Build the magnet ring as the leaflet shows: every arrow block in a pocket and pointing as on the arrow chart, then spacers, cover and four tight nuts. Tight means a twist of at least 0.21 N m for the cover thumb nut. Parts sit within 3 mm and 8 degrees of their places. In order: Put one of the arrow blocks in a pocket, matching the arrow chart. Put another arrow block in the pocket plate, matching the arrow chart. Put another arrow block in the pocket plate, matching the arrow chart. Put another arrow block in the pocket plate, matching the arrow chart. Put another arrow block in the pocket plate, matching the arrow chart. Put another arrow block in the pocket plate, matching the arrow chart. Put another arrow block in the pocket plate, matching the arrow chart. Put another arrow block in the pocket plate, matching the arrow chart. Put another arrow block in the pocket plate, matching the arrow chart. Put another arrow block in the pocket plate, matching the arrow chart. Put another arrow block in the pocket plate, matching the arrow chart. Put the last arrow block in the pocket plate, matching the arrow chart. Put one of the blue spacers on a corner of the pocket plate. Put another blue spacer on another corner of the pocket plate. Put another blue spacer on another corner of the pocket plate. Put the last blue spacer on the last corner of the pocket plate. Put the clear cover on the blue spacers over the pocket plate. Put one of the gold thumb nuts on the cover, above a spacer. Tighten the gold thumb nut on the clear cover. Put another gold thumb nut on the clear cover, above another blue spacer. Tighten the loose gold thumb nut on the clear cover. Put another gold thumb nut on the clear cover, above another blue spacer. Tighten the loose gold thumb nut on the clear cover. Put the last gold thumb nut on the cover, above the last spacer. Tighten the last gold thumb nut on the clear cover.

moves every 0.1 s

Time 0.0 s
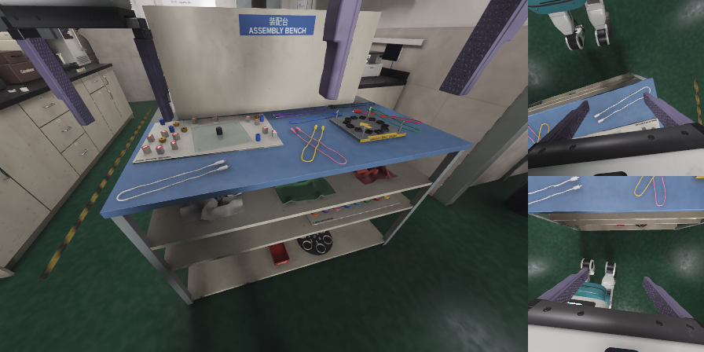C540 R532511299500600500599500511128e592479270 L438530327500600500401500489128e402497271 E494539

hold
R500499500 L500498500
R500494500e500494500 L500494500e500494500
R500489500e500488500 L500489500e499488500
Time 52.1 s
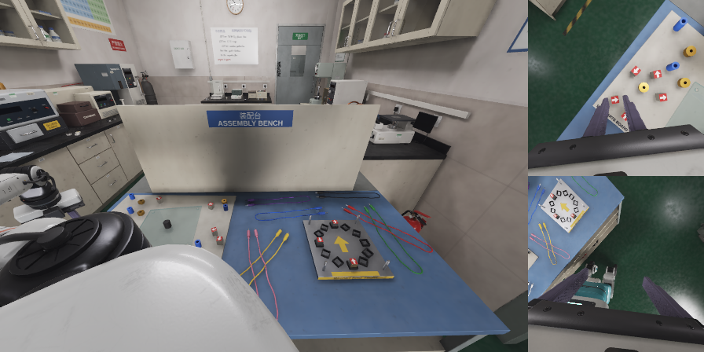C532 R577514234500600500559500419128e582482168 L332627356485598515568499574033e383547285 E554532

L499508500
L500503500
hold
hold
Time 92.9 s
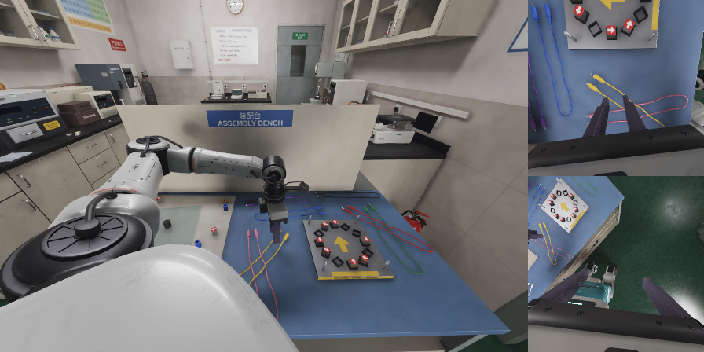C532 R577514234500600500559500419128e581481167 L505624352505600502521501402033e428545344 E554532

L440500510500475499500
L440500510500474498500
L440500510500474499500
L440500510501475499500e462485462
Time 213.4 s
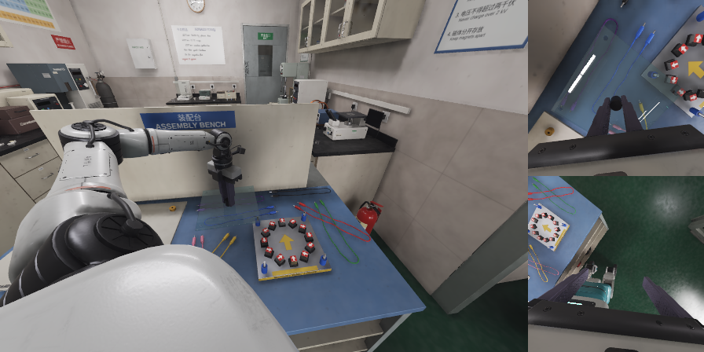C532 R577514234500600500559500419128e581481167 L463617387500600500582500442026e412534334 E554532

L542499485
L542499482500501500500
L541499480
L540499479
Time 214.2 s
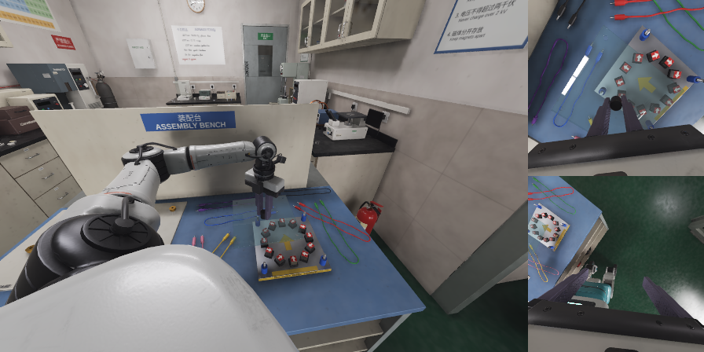C532 R577514234500600500559500419128e581481167 L499617369500600500581500441026e428550343 E554532

L539499477
L538499478500501499500
L535499480500501499500
L529500483
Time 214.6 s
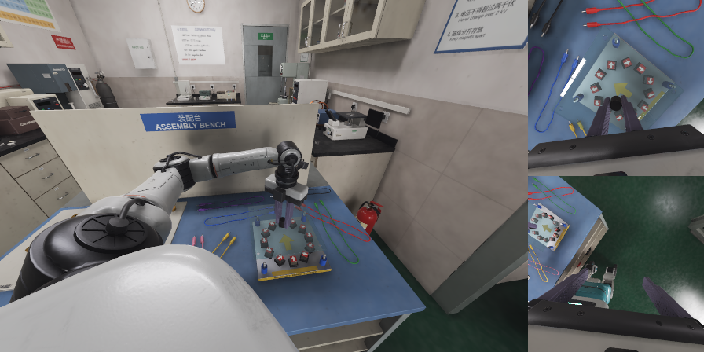C532 R577514234500600500559500419128e581482167 L517617359500600500580500440026e442558346 E554532

L518505490
L507509496
L501506499
hold
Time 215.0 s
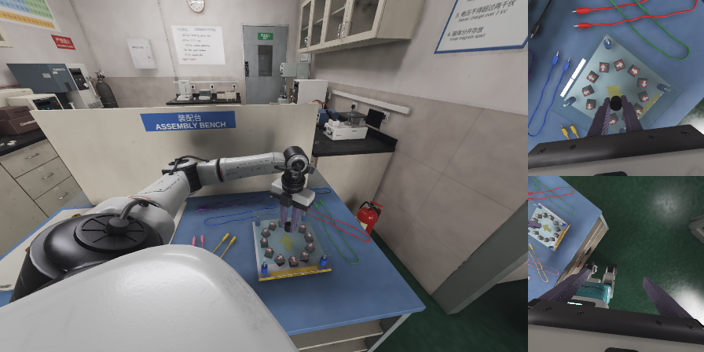C532 R577514234500600500559500419128e581482167 L520620357500600499580499439026e446561347 E554532

hold
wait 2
L500502500
L500506500501501501500
L500507500
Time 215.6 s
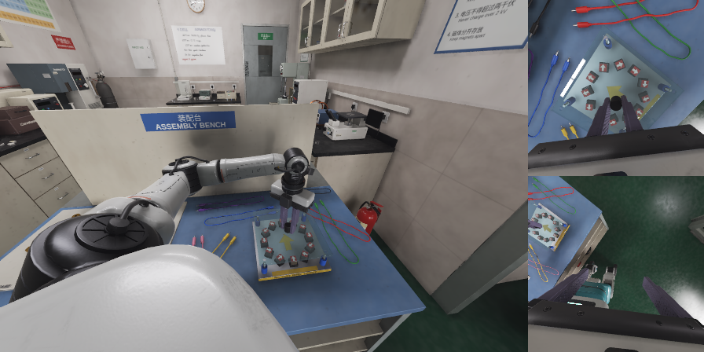C532 R577514234500600500559500419128e581482167 L520622357500600500579500439026e446561347 E554532

L501507500500500500500
L500509500
L499511500
L499511500
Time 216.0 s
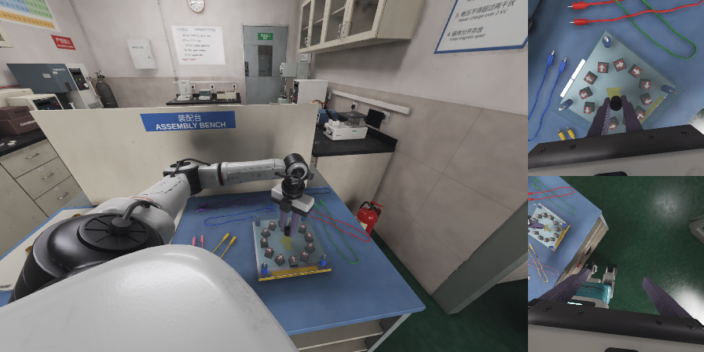C532 R577514234500600500559500419128e581482167 L520627357500600500579500439026e446562346 E554532

L500508500
L500504500
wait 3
L500501500500500500514
L500501500500500500511
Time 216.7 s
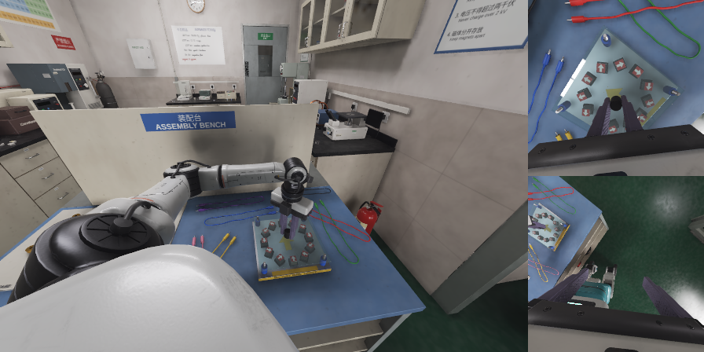C532 R577514234500600500559500419128e581482167 L520629357500600500579500439026e446563346 E554532

hold
hold
hold
hold
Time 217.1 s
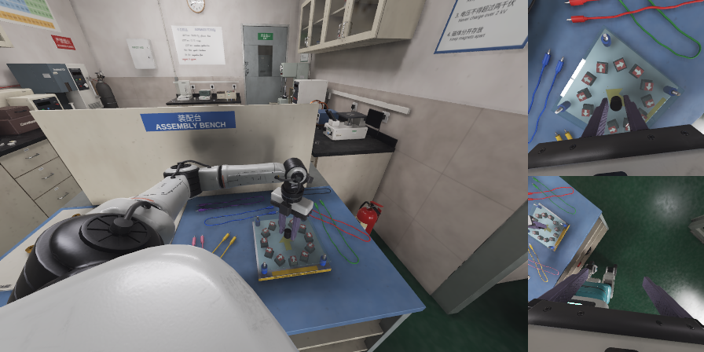C532 R577514234500600500559500419128e581482167 L520629357500600500579500439037e446563346 E554532

L500496500
L500489500
L497480501500499500504
L490471503500496500500
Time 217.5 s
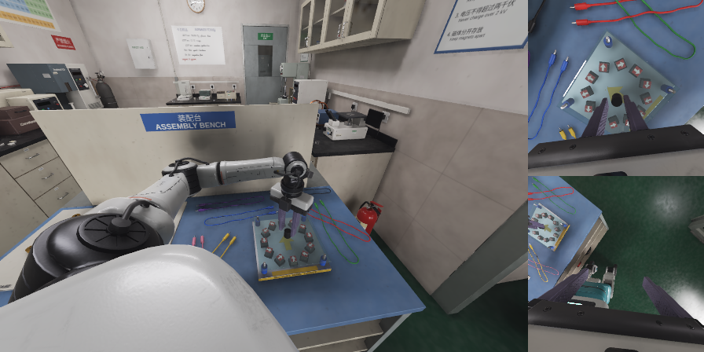C532 R577514234500600500559500419128e581482167 L520625357500600500580500439037e446562346 E554532

L478473507500491500500
L463484513500485500500
L452494517500480500500
L447498519500477500500
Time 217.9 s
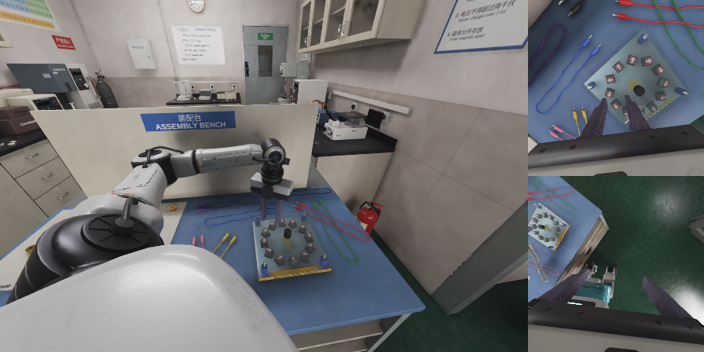C532 R577514234500600500559500419128e581482167 L502617364500600500592500462041e432553344 E554532

L445499519499477500500
L445500519499477500500
L445500519500476501500
L444500520500476501500
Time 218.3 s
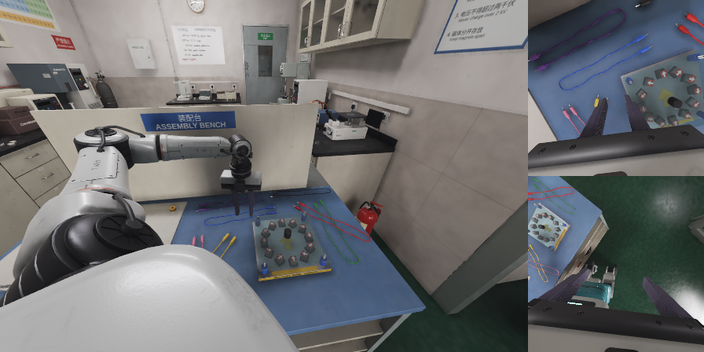C532 R577514234500600500559500419128e581482167 L481617371500600500600500493041e415538337 E554532

L444499520500477500500e477470479
L445499520500477500500e481476480
L445500519500477500500e486480483
L444500519500477501500e489483485
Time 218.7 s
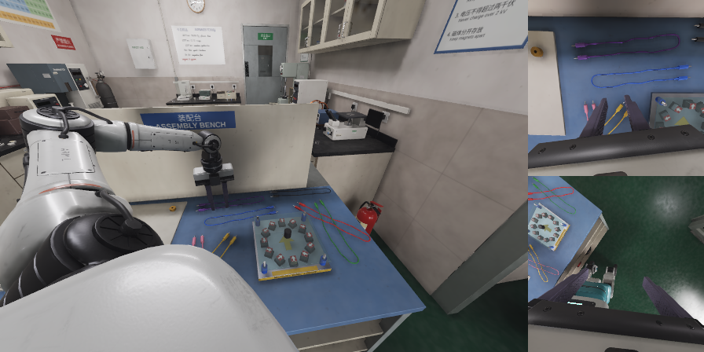C532 R577514234500600500559500419128e581482167 L453616381500600500594500533041e406526328 E554532

L445499520500477501500e492487488
L445500520500477501500e494492491
L444500520501477500500e495496494
L444500519501477500500
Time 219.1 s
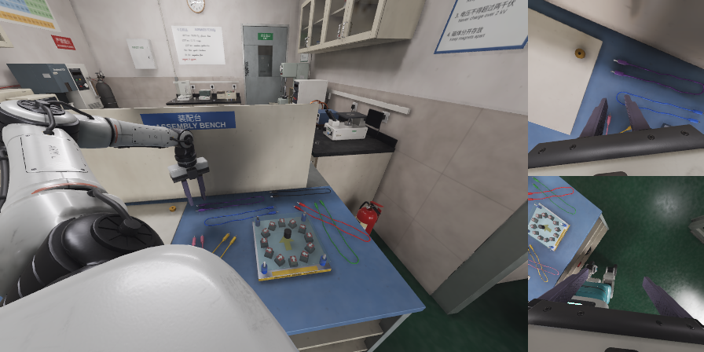C532 R577514234500600500559500419128e581482167 L431616389501600500579500561041e403522324 E554532

L444500519500476501500
L445500520500477501500
L447503519500478501500
L450509517500479501500
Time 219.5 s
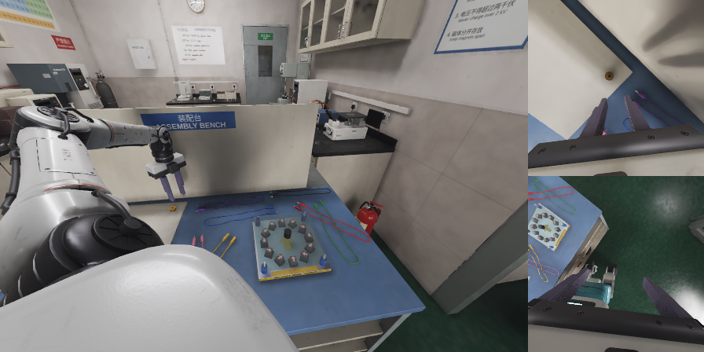C532 R577514234500600500559500419128e581482167 L404617398500600500550500587041e405525326 E554532

L460518514501483501500
L475528509501489501500
L487529505500495501500
L495521503
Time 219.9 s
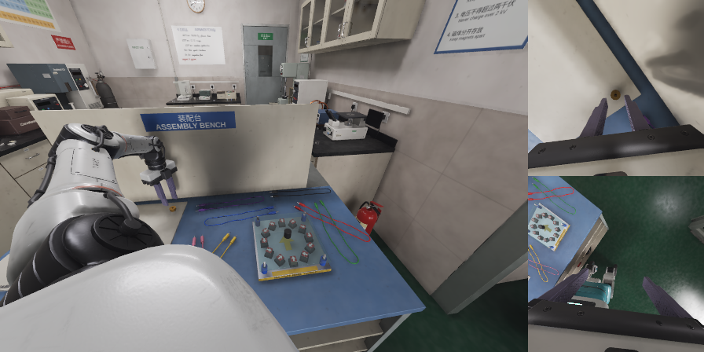C532 R577514234500600500559500419128e581482167 L394628401500600500537500593041e409534332 E554532

L499512501
hold
hold
hold
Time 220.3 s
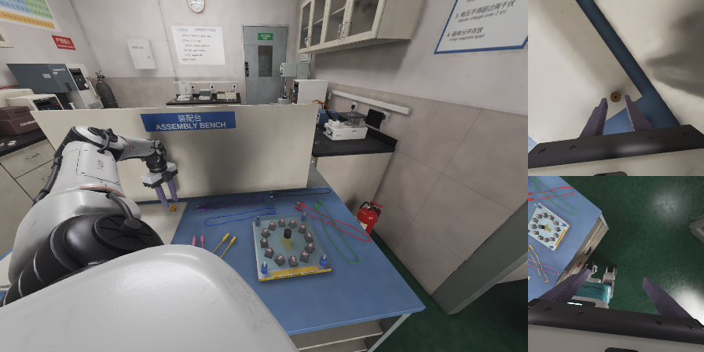C532 R577514234500600500559500419128e581482167 L394630402500600500537500593041e410536333 E554532

L500494500500500500540
L500486500500500500540
L500473500500500500540
L500464499500500500540
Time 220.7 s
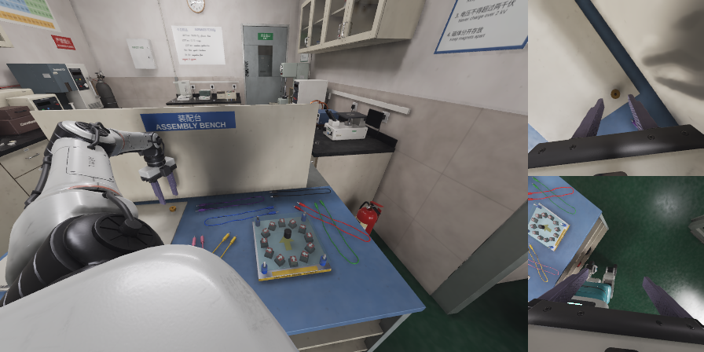C532 R577514234500600500559500419128e581482167 L394621402499600500537500593068e409533331 E554532

L499462499500500500528
L500466500e495491493
L500476500e496496494
L501486500
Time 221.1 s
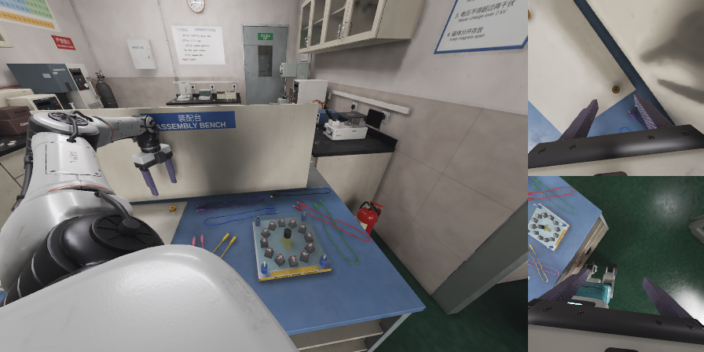C532 R577514234500600500559500419128e581482167 L394608401499600500537500593085e406528328 E554532

L500494500
hold
hold
hold
L500494500
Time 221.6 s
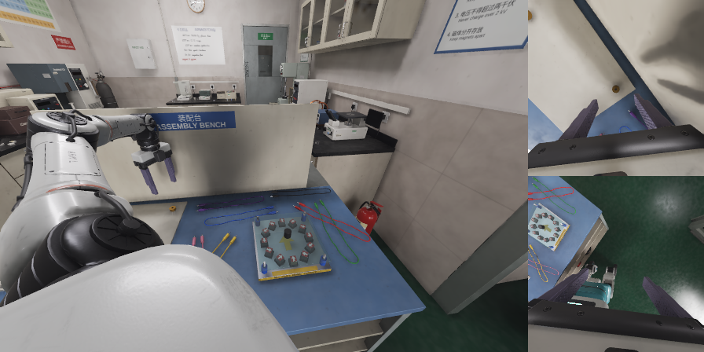C532 R577514234500600500559500419128e581482167 L394607401500600500537500593085e406528328 E554532

L500486500
L500473500
L500464499
L500463499
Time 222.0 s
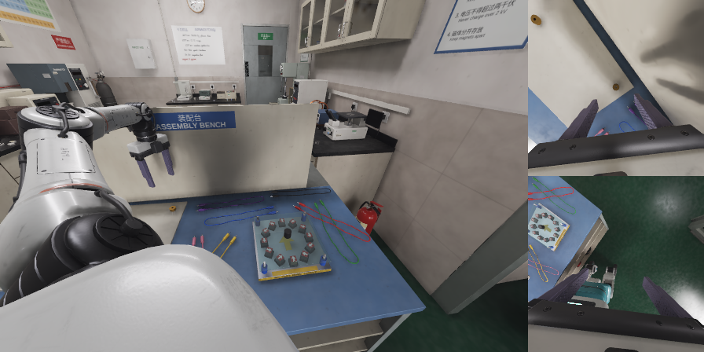C532 R577514234500600500559500419128e581482167 L394597401500600500537500593085e406525327 E554532

L500467500
L500476500
L500486500
L501494500
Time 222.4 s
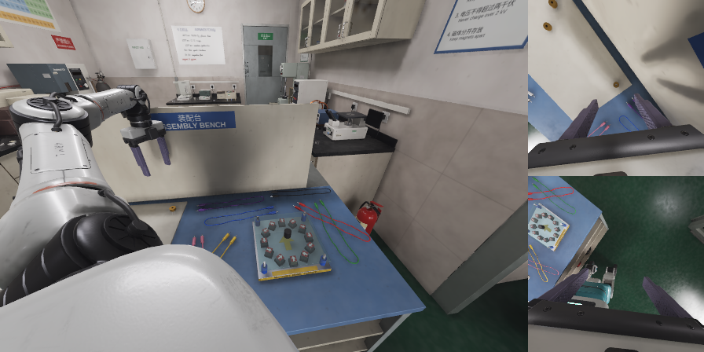C532 R577514234500600500559500419128e581482167 L394585401500600500537500593085e407522327 E554532

hold
L500500500
hold
L500501500500500500460
L500506500500500500460
L500513501500500500460
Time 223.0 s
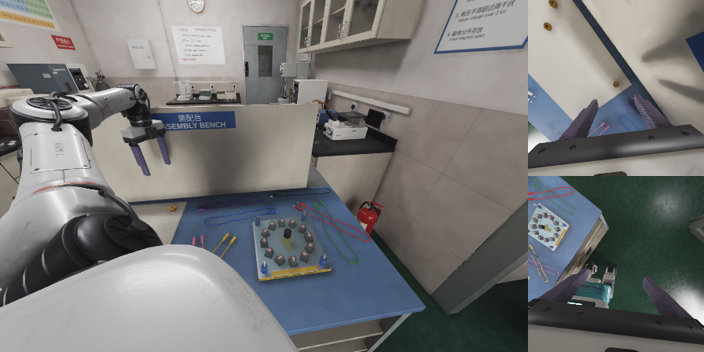C532 R577514234500600500559500419128e581482167 L394586401500600500537500593085e407522327 E554532

L500526501
L500537501500499500460
L500546500500499500481
L499550500
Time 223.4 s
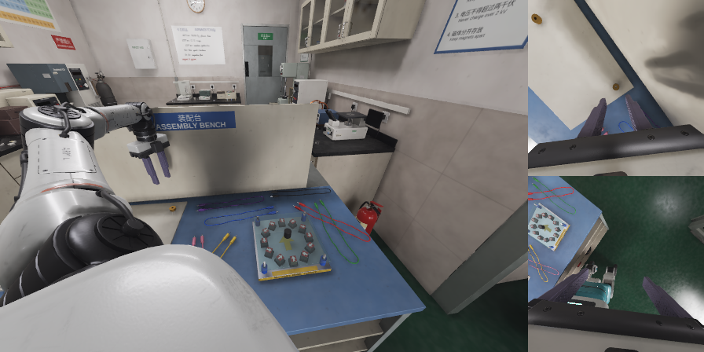C532 R577514234500600500559500419128e581482167 L394601401500600500536500593045e406526328 E554532

L500552500
L499550501501500500500
L499543501
L499534500
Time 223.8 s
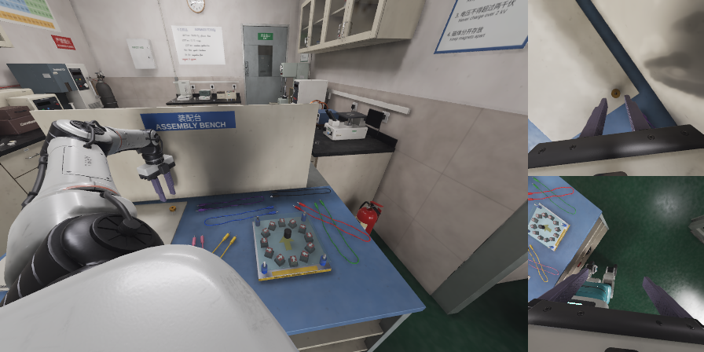C532 R577514234500600500559500419128e581482167 L394623402500600500536500593041e409533331 E554532

L500522500
L500513500
L499506500
hold
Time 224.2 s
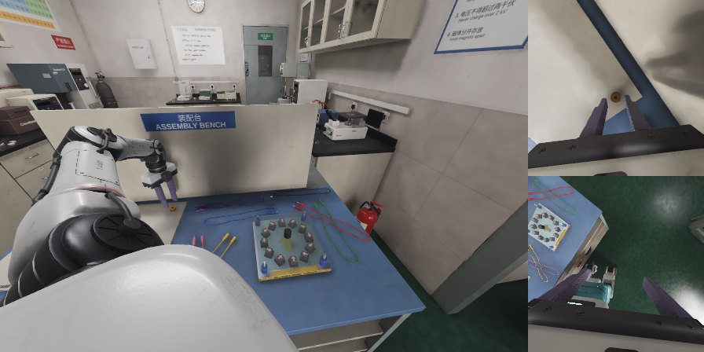C532 R577514234500600500559500419128e581482167 L394630402500600500536500593041e410536333 E554532

hold
hold
L501505500
L501510500
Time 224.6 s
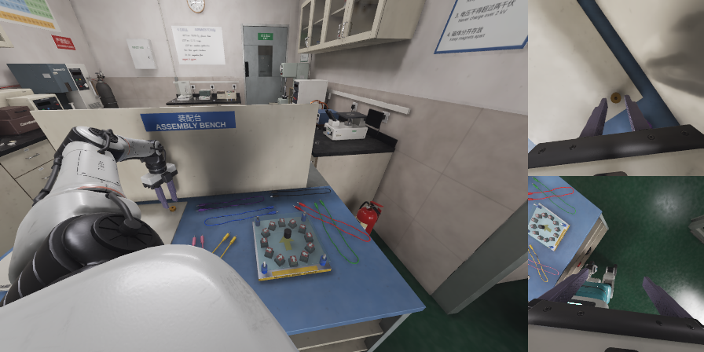C532 R577514234500600500559500419128e581482167 L394631402500600500536500593041e410536333 E554532

L501516499
L500518499
L500515500
L500510500
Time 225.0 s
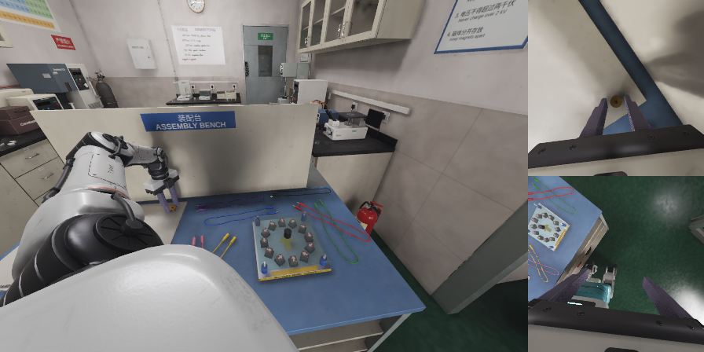C532 R577514234500600500559500419128e581482167 L394638401500600500536500593041e412540335 E554532

L500505500
hold
L500501500
L500501499500500500460
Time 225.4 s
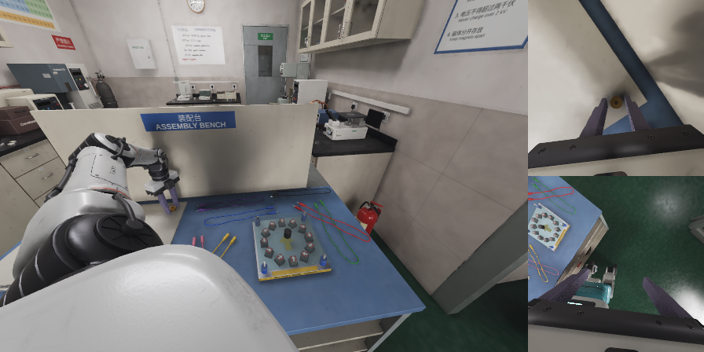C532 R577514234500600500559500419128e581482167 L394639401500600500536500593041e413541335 E554532

L500500500
hold
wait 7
L501501500
hold
